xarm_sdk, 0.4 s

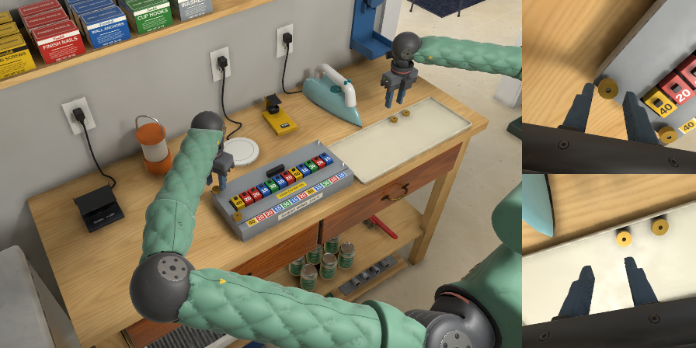R 733 -331 106, 0 1 -100, -11 -99 -1, 38. L 773 343 97, 0 0 -100, -90 -44 -1, 36. Base. Camera -66 719 1066, 59 -37 -72, -56 -83 -3
right.set_servo_cartesian([733.3, -331.2, 105.8, -179.5, 0.0, -6.5])
right.set_gripper_position(291)
left.set_servo_cartesian([772.6, 342.7, 96.7, -179.7, 0.1, -63.9])
left.set_gripper_position(279)
base.move(0.0, 0.0, 0.0)

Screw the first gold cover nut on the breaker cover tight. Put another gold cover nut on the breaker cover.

right.set_servo_cartesian([738.0, -362.6, 53.7, -179.8, -0.1, -2.5])
left.set_servo_cartesian([773.4, 342.9, 96.0, -179.7, 0.1, -63.9])
base.move(0.0, -0.1, 0.0)
